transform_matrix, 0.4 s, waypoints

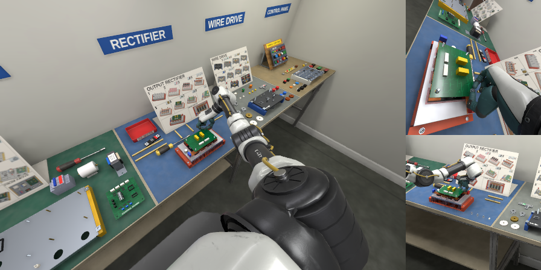R 510 -440 79, 4 7 -100, 48 88 8, 3, tips 18 34 105, 18 59 108, 7 44 69, -10 41 62, -21 39 56. Base. Head -39 48. Camera 53 -55 698, 52 -42 -75, -63 -77 0
matrix: -0.879 0.475 0.036 0.510 0.476 0.876 0.074 -0.440 0.004 0.082 -0.997 0.079; gripper: 0.003; thumb: 0.018 0.034 0.105; index: 0.018 0.059 0.108; middle: 0.007 0.044 0.069; ring: -0.010 0.041 0.062; little: -0.021 0.039 0.056
base: 0.000 0.000 0.000
head: -0.685 0.838

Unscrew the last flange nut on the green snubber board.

matrix: -0.809 0.586 0.043 0.511 0.587 0.806 0.069 -0.442 0.006 0.081 -0.997 0.080; gripper: 0.007; thumb: 0.018 0.031 0.106; index: 0.018 0.060 0.108
